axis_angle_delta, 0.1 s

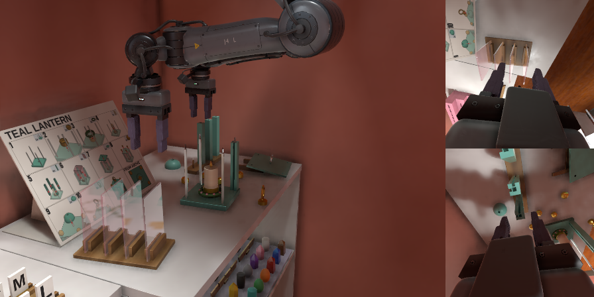R 433 -199 194, 0 0 -100, -99 -13 0, 44. L 201 289 245, 0 0 -100, -96 -28 0, 56. Base. Camera -463 950 522, 55 -78 -30, -82 -57 0

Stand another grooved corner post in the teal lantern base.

right position: 0.0 0.0 -3.2; rotation: -0.28 -0.53 0.80 0.1
left position: 0.0 0.0 0.0; rotation: 0.49 -0.87 -0.04 0.1
base: 0.0 0.0 0.0
